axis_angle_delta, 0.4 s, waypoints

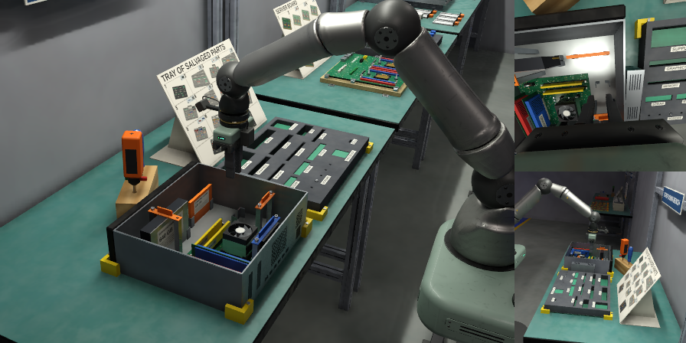R 611 46 150, -1 0 -100, -3 -100 0, 21. Base. Camera 89 1099 800, 35 -80 -49, -91 -42 3

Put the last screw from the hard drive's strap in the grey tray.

position: 7.5 12.3 1.8; rotation: 0.61 -0.74 0.28 0.2
